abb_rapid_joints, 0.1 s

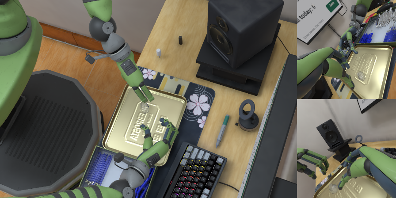R joints 21 67 31 84 42 37 -61, 664 36 90, -42 77 -48, 83 54 13, 50, tips 15 8 146, 23 73 144, 6 74 144. L joints 28 35 42 126 59 -27 -107, 588 129 115, 15 7 -99, -81 57 -8, 45, tips 15 -11 147, 23 -71 144, 6 -72 144. Torso joints 413. Camera 939 -325 1309, -24 33 -91, 92 38 -11
T_ROB_R: MoveAbsJ [21.0,66.6,31.5,83.8,42.5,36.9,-60.7], vmax, fine, tool0;
T_ROB_R: g_MoveTo 50.0;
T_ROB_R: Set_thumb [15.2,8.4,146.0];
T_ROB_R: Set_index [23.1,73.1,143.6];
T_ROB_R: Set_middle [6.1,73.7,143.5];
T_ROB_L: MoveAbsJ [27.6,35.1,42.3,126.3,58.6,-26.6,-107.5], vmax, fine, tool0;
T_ROB_L: g_MoveTo 45.5;
T_ROB_L: Set_thumb [15.2,-11.3,146.8];
T_ROB_L: Set_index [22.8,-71.4,143.8];
T_ROB_L: Set_middle [6.0,-72.1,143.7];
Set_torso [413.2];

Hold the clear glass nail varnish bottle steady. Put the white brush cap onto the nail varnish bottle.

T_ROB_R: MoveAbsJ [21.0,66.6,31.4,83.8,42.5,36.8,-60.6], vmax, fine, tool0;
T_ROB_R: g_MoveTo 50.1;
T_ROB_R: Set_thumb [15.2,8.4,145.9];
T_ROB_R: Set_index [23.1,73.3,143.7];
T_ROB_R: Set_middle [6.1,73.9,143.6];
T_ROB_L: MoveAbsJ [31.7,32.7,46.7,131.0,53.8,-39.9,-89.6], vmax, fine, tool0;
T_ROB_L: g_MoveTo 37.1;
T_ROB_L: Set_thumb [15.2,-14.3,146.8];
T_ROB_L: Set_index [22.8,-66.3,144.0];
T_ROB_L: Set_middle [6.0,-67.1,143.7];
